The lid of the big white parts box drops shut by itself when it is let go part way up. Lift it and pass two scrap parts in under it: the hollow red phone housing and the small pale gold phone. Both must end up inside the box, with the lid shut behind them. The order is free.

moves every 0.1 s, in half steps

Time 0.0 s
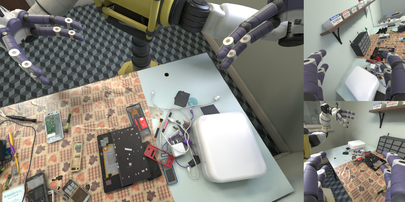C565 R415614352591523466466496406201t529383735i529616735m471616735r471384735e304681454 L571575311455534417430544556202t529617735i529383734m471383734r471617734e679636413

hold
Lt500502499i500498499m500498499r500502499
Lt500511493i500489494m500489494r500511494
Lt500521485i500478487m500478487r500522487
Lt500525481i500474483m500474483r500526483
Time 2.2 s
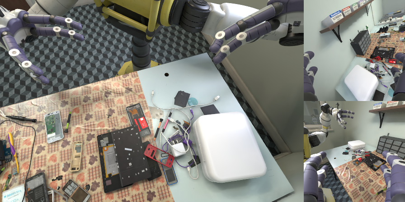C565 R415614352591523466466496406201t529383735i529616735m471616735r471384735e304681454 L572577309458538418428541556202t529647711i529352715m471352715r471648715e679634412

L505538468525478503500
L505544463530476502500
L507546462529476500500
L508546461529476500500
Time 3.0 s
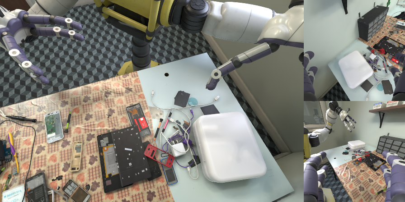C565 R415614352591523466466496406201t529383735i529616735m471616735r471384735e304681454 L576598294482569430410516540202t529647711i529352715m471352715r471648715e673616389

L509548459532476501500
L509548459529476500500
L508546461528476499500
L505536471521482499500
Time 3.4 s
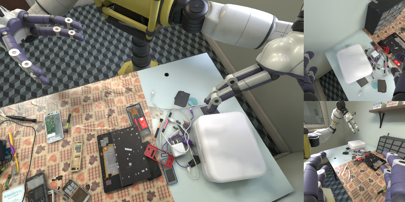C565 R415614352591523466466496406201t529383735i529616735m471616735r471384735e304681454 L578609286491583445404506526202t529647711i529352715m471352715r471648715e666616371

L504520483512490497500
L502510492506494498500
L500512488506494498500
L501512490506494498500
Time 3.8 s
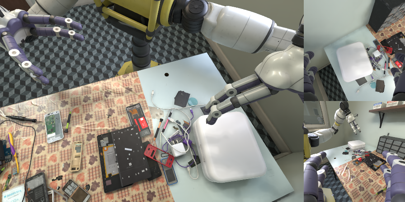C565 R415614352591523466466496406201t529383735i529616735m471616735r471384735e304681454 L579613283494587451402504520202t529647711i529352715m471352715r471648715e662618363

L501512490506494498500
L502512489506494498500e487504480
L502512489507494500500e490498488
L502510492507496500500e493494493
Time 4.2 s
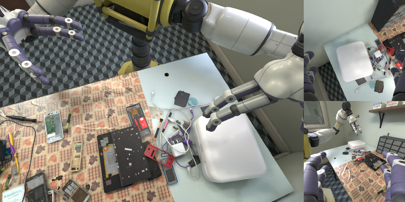C565 R415614352591523466466496406201t529383735i529616735m471616735r471384735e304681454 L580615281496590456401504516202t529647711i529352715m471352715r471648715e660619359

L503510493506496498500e494494494
L502508492504496500500e496490498
L502508492506496501500e502484506
L503508493506496501500e506470517
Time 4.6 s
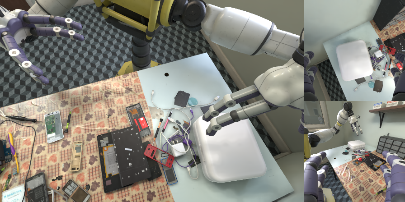C565 R415614352591523466466496406201t529383735i529616735m471616735r471384735e304681454 L580617279497592460401503513202t529647711i529352715m471352715r471648715e660617359

L503508493504494500500e511464524
L500506493503496501500e507464522
L499506491504496502500e506474517
L499508491504496502500e502480511
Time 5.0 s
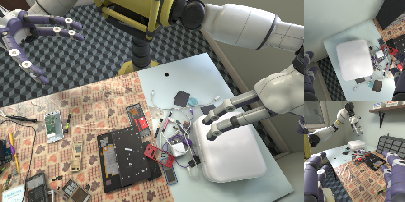C565 R415614352591523466466496406201t529383735i529616735m471616735r471384735e304681454 L581620278499593464400503509202t529647711i529352715m471352715r471648715e661608364

L502506492504496502500e499482506
L502510489506496501500e499474510
L502520482511490502500e498446518
L505530475516486502500e490424521
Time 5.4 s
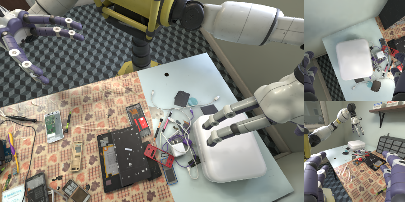C565 R415614352591523466466496406201t529383735i529616735m471616735r471384735e304681454 L581623276500595470400501504202t529647711i529352715m471352715r471648715e661599367

L508532471518484502500e481418515
L508538468521482503500e472420504
L509536466519482504500e468430495
L508530471517484504500e471446492
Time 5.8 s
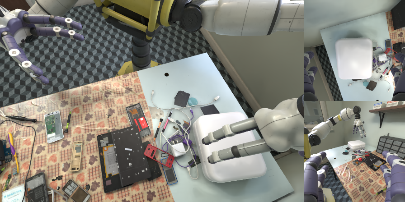C565 R415614352591523466466496406201t529383735i529616735m471616735r471384735e304681454 L583631270502599486400501491202t529647711i529352715m471352715r471648715e654580367

L504522481509490503500e480466494
L503510491503494501500
hold
hold
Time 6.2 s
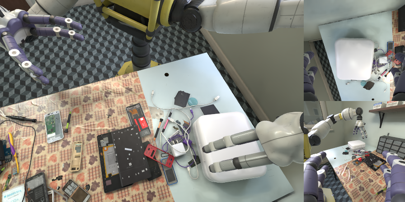C565 R415614352591523466466496406201t529383735i529616735m471616735r471384735e304681454 L583633267502600492401501486202t529647711i529352715m471352715r471648715e651575366

hold
L502524499t500495505i500506502m500506502r500494502
L501548497
L502574496t500495505i500506502m500506502r500494502
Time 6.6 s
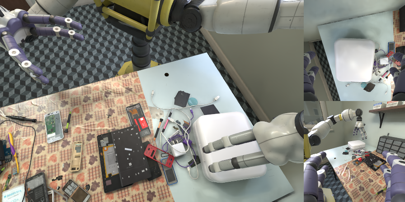C565 R415614352591523466466496406201t529383735i529616735m471616735r471384735e304681454 L583638267502600491401500486202t529643715i529357717m471357717r471643717e652578366

L503588493i500504502m500504502r500496502
L502582496t500490505i500514507m500514507r500486507
L501570497t500497501i500504502m500504502r500496502
L499556498t500492504i500512506m500512506r500488506
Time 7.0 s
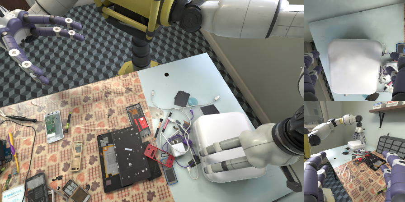C565 R415614352591523466466496406201t529383735i529616735m471616735r471384735e304681454 L584656266502600491401500486202t529635720i529367722m471367722r471633722e656588364

L500548500t500503499i500498500m500498500r500502500
L500544500t500497502i500508504m500508504r500492504
L500538500t500503499i500493497m500493497r500507497
L500520500t500502500
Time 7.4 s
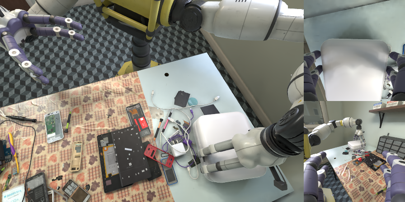C565 R415614352591523466466496406201t529383735i529616735m471616735r471384735e304681454 L584665266501600491401500486202t529635721i529370724m471370724r471633722e657592364

L503506501500500500500r500506498
hold
L500498500t500493505i500505504m500505504r500494504
Lt500487510i500511509m500511509r500485510
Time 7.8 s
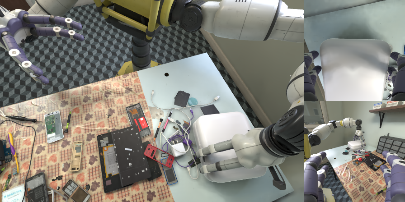C565 R415614352591523466466496406201t529383735i529616735m471616735r471384735e304681454 L584666266501600491401500486202t529636722i529364721m471364721r471637721e657593364

Lt500488509i500512509m500512509r500486510
Lt500490506i500512508m500512508r500500499
Lt500499499i500507502m500508503r500491503
Lt500489503i500520507m500522508r500476509
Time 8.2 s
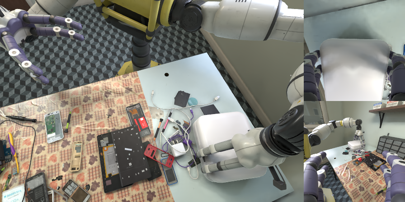C565 R415614352591523466466496406201t529383735i529616735m471616735r471384735e304681454 L584666266502600491401500486202t529628728i529372728m471370728r471634724e657592364

Lt500478507i500533510m500535511r500460514
Lt500475508i500537511m500539511r500454515
hold
Lm500536511
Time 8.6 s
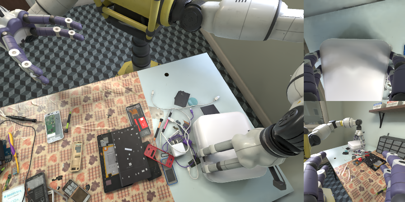C565 R415614352591523466466496406201t529383735i529616735m471616735r471384735e304681454 L584666266501600492401500486202t529626728i529375728m471374728r471633725e657593364

Lr500456515
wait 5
Li500534510m500535511r500455514
hold
hold
hold
R513506508508504497500t500512500i500488500m500488500r500512500 L499484498
R527512516517506496500 L499464498
R540514524521510496500t500510500i500489500m500489500r500511500 L498436501
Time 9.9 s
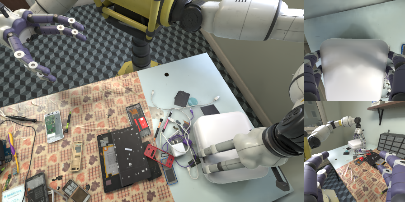C565 R419616354590524465463505407184t529395735i529605735m471605735r471395735e303681455 L584662266501600491401500486202t530626728i529376728m471375728r471628727e657592364

R546516530526512495500t500506499i500490499m500490499r500510499 L497420507500502500500
R547518532527512494500t500505500i500489500m500489500r500511500 L479426523502508499500
R546520530527510494500t500506500i500489500m500489500r500511500 L457440540502512499500
R547520529527510494500t500507500i500488500m500488500r500511500 L441464555502516499500
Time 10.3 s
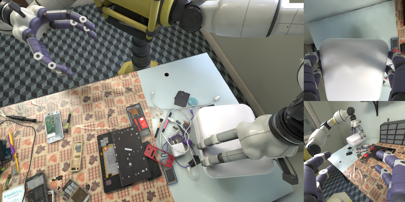C565 R429620360588528462455525415163t529403735i529592735m471592735r471408735e300679457 L578648271501599490400501492202t530626728i529376728m471375728r471628727e655585366

R551520531529510493500t500508500i500489500m500489500r500511500 L431482566503520501500
R550518532529512493500t500508500i500489500m500489500r500511500 L429496567504524502500t500475508i500533510m500533510r500460512
R546520530528510496500t500509500i500488500m500488500r500511500 L432498563504522502500
R547518529527510494500t500509500i500488500m500488500r500511500 L429496567505522504500
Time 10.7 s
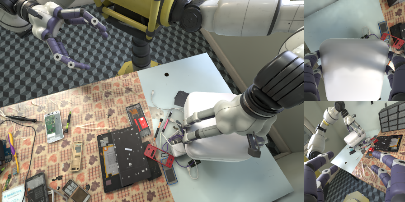C565 R440625367586533460449546427137t529414735i529577735m471577735r471422735e299675457 L562647286501599489400502509202t530626728i529375728m471375728r471628727e654582366

R546518527527510494500t500509500i500489500m500489500r500511500 L429494567505522504500
R546520530527510494500t500509500i500495500m500495500r500505500 L430496565507522503500
R548518531527512494500t500510500i500496500m500496500r500505500 L428498566507522503500
R548518531527512494500t500510500i500498500m500498500 L428496568505522504500
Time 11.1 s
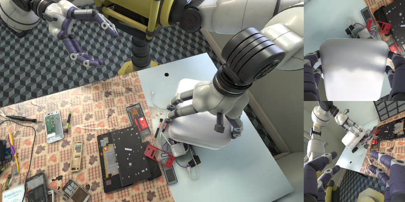C565 R450629373584537459445562444117t529426735i529569735m471569735r471431735e300672453 L547647300500599489403503525202t530626728i529375728m471375728r471628727e651575365

R548518531528510496500t500501500i500495500m500495500r500505500 L431496566505522504500
R550520529528510496500t500507500i500484499m500484499r500516499 L429496567506522506500
R547518529527510494500t500503500i500497500m500497500r500504500 L428494566506522506500
R547518529527510494500i500505500m500505500r500495500 L430494565505522504500
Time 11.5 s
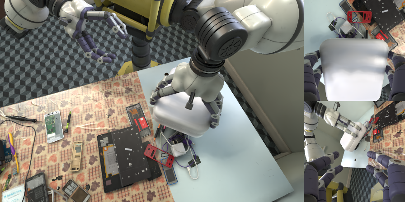C565 R461633379582542461444575464102t529432735i529560734m471560734r471440734e303668447 L532646314498599490409503541202t530626728i529375728m471375728r471628727e645566365

R546518527527512494500r500491500 L428494566505522504500t500474508m500532510r500461512
R547516529527510494500 L428494566506522506500
R547518529528510496500 L430496565506522506500
R546520527528510496500 L430496565506522506500
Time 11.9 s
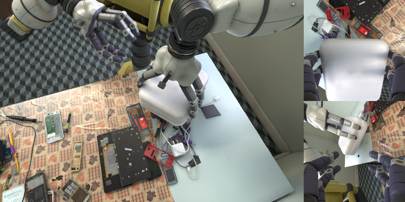C565 R471638385580547463445583486109t529432735i529567735m471567735r471433734e308665439 L516646329497599490417503555202t530626728i529375728m471375728r471628727e635554364

R547518529527510494500 L430496565507522503500
R548518531527512494500 L432500563507522503500
R546518527527512494500 L437510557506520506500
R551524524527512494500 L456532543506514506500
